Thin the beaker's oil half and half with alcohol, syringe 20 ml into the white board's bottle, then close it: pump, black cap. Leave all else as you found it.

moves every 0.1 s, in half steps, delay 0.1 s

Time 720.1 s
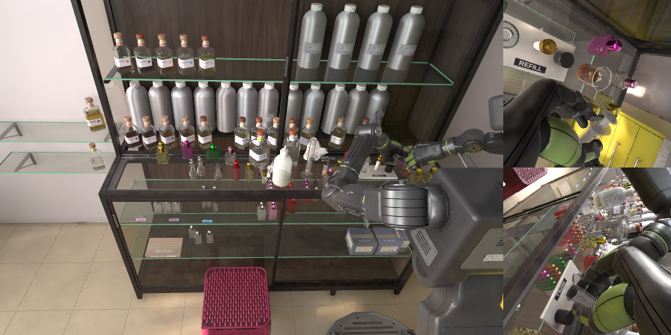C539 R664692492498587550400500497015t516531624i524562625m507561625r490543556l478542551e757639441 L661688504596516476501414449020t515472625i524436626m506437626r490460567l478461560e577683440

Lt500495500i500506500m500506500
Lt501495498i499503498m500503498r500500499l500500499
Lt502486495i499506497m500506496r500500497l501500498
Lt502477492i498509496m499509495l501500497
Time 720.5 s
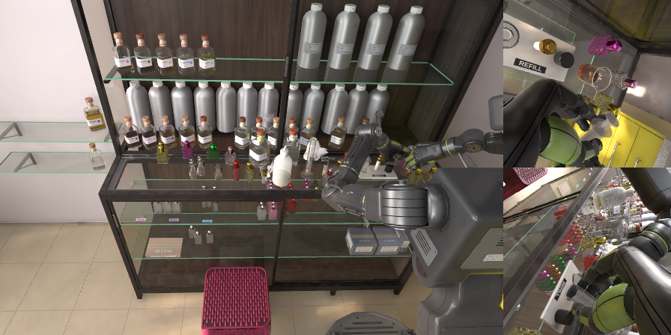C539 R664692492498586550400500497015t516532624i523562625m507561625r490543556l478542551e757639441 L661688504596516476501414449016t515471624i524440625m507440625r490460566l478461559e577683440

Lt502477492i498511496m499510495r500500497
Lt502477492i498512496m499511495r500500497l501500497
Lr500500497
Lr500500497l501499498
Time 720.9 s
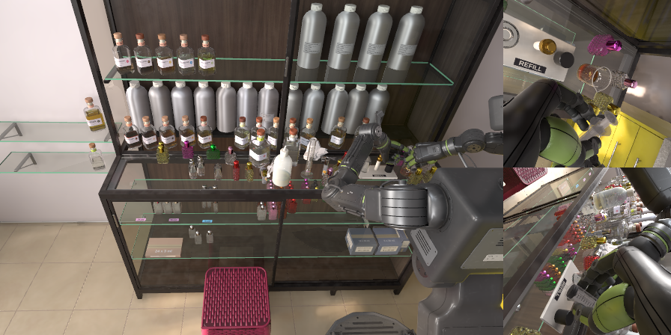C539 R664692492498587550400500496015t516532624i523562625m507561625r490543556l478542551e757639441 L661688504596516476501414449014t515469624i524440625m506441625r490460561l479461555e577683440

Lr500500497l500500498
hold
Lr500499497l500500498
Lt502483495i499509497m499508497r500500498
Lt501494499i500503499m500503499r500500501l500499500
Lt500501500i500499500m500499500l500500501
Lt500503500i500497500m500497500
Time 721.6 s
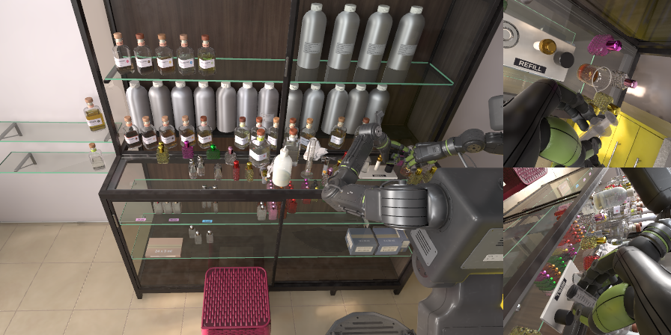C539 R664692492498586550400500497015t516532624i523562625m507561625r490543556l478542551e757639441 L661688504596516476501414449015t515470624i524440626m506440626r491460559l479460553e577683440

Lt500504500i500495500m500495500
Lt500505500i499493500m500492500r500500502l500500502
Lt500502500m500494500l500500504
Li500497500m500497500
